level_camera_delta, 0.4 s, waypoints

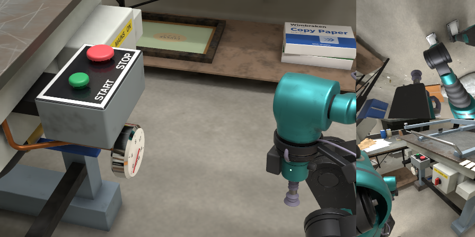R 176 519 429, 5 99 -17, 55 11 83, 40. Camera 1070, -1 63 78, 100 1 0

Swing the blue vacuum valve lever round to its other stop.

R499566500500500501500
